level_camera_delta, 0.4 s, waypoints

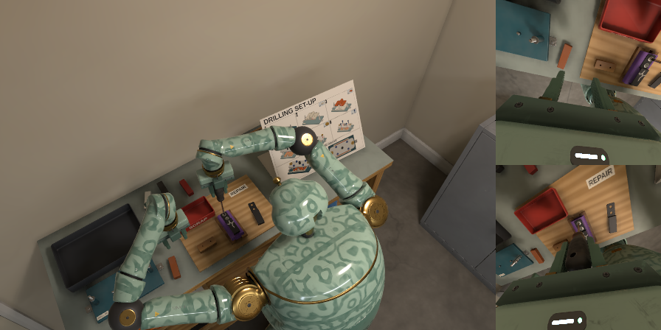R -167 1071 708, 0 100 -1, 94 1 34, 33. L -304 1106 548, -1 100 0, 84 1 55, 50. Base. Camera 1269, -5 79 61, 100 6 0

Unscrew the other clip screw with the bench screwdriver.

R501484500500499500467 L508503510500500500469
